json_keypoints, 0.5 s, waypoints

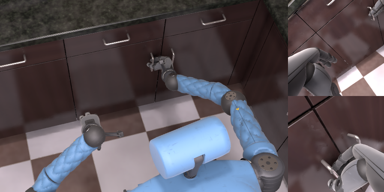R 892 -115 534, 62 57 -54, 54 -81 -24, 14, tips 17 30 123, 25 59 125, 6 62 125, -14 60 121. L 555 219 674, 0 0 -100, -100 0 0, 96, tips 17 13 122, 29 -106 123, 6 -107 125, -18 -107 121. Camera -203 326 2255, 47 -18 -86, -28 -96 5
{"right": {"points": [818.5, -184.2, 598.8, 883.3, -101.9, 537.9, 901.5, -129.0, 529.9], "thumb": [16.8, 30.4, 123.5], "index": [24.5, 58.7, 125.1], "middle": [5.6, 62.2, 124.6], "ring": [-13.7, 59.6, 121.5]}, "left": {"points": [555.4, 219.5, 794.4, 497.1, 219.4, 674.6, 613.1, 219.5, 674.3], "thumb": [17.0, 12.7, 122.0], "index": [29.1, -106.0, 123.5], "middle": [5.6, -106.9, 124.6], "ring": [-18.0, -107.0, 121.0]}}

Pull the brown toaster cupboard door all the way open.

{"right": {"points": [811.4, -179.4, 599.2, 880.4, -102.9, 536.7, 892.3, -121.3, 531.3], "thumb": [16.9, 38.9, 123.5], "index": [23.5, 52.2, 124.5], "middle": [5.6, 63.7, 124.6], "ring": [-13.8, 59.3, 121.4]}, "left": {"points": [555.4, 219.4, 794.4, 497.2, 219.3, 674.5, 613.2, 219.4, 674.3]}}
